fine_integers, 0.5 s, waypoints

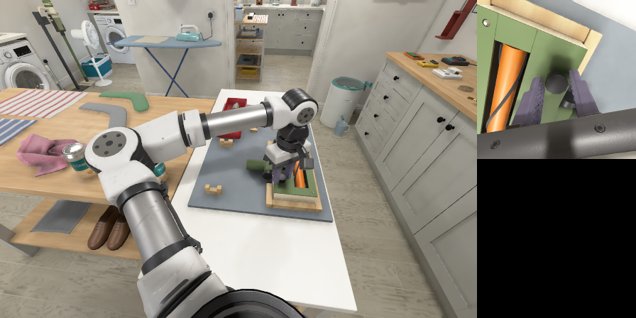R 656 -71 79, 0 1 -100, -56 83 0, 32. Base. Camera 252 10 515, 73 9 -68, 12 -99 0
65593,-7073,7934,-9202,29972,74,3219,0,0,0

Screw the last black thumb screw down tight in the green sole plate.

65588,-7038,7938,-24500,19634,0,3219,0,-1,0
